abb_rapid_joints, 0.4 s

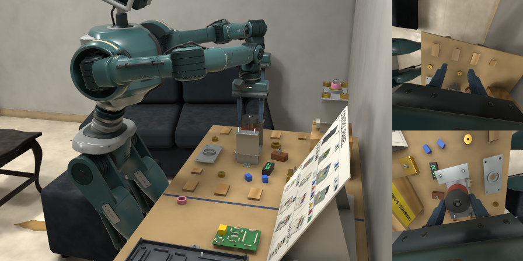R joints 101 17 -99 89 -80 84 -18, 464 -20 154, 1 1 -100, -100 1 -1, 55. L joints 91 51 -80 107 -86 101 -34, 436 224 190, -1 1 -100, 100 -1 -1, 49. Torso joints 380. Base. Camera 686 -1379 649, -27 89 -37, 96 28 -3
T_ROB_R: MoveAbsJ [100.8,16.5,-99.1,89.3,-80.1,83.7,-17.8], vmax, fine, tool0;
T_ROB_R: g_MoveTo 55.3;
T_ROB_L: MoveAbsJ [91.0,51.2,-79.5,107.5,-85.8,101.1,-34.1], vmax, fine, tool0;
T_ROB_L: g_MoveTo 48.9;
Set_torso [379.7];
Set_base [0.0,0.0,0.0];

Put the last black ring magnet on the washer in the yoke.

T_ROB_R: MoveAbsJ [99.8,16.5,-99.6,89.5,-81.1,82.8,-17.6], vmax, fine, tool0;
T_ROB_R: g_MoveTo 45.6;
